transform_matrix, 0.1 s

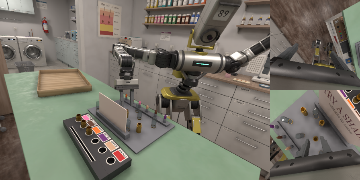R 287 -430 82, 33 9 -94, 27 -96 0, 36. L 337 222 305, 0 0 -100, 0 -100 0, 110. Base. Camera 884 -457 398, -92 9 -37, 6 99 9
right matrix: 0.905 0.266 0.332 0.287 0.251 -0.964 0.088 -0.430 0.344 0.003 -0.939 0.082; gripper: 0.036
left matrix: 1.000 0.002 0.000 0.337 0.002 -1.000 0.000 0.222 0.000 0.000 -1.000 0.305; gripper: 0.110
base: 0.000 0.000 0.000

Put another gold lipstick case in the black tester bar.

right matrix: 0.905 0.266 0.332 0.287 0.250 -0.964 0.089 -0.430 0.343 0.002 -0.939 0.080
